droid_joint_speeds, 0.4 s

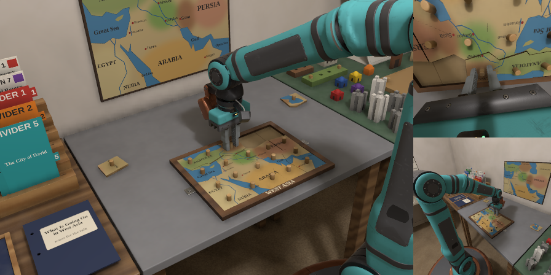R joints -36 -7 126 0 61 5, 445 280 25, 0 0 -100, -51 86 0, 22. Camera -534 419 702, 83 -6 -55, -11 -99 -6

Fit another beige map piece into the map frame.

[0.07, -0.04, -0.10, 0.00, 0.15, -0.03, 0.74]
